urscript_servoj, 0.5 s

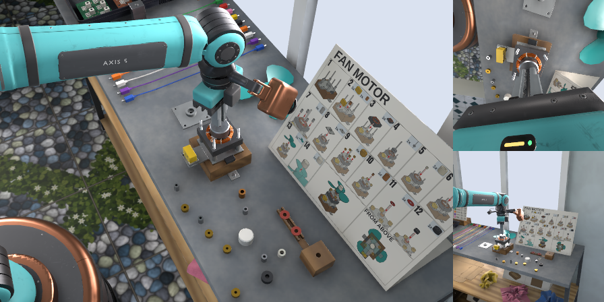R joints -11 3 100 0 77 60, 674 121 144, 0 0 -100, 75 66 0, 8. Camera 542 -517 926, 13 57 -81, 97 -23 0
servoj([-0.1947, 0.0560, 1.7446, 0.0007, 1.3403, 1.0461])
rq_move(237)

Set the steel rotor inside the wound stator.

servoj([-0.1950, 0.0579, 1.7589, 0.0002, 1.3234, 1.0464])
rq_move(255)
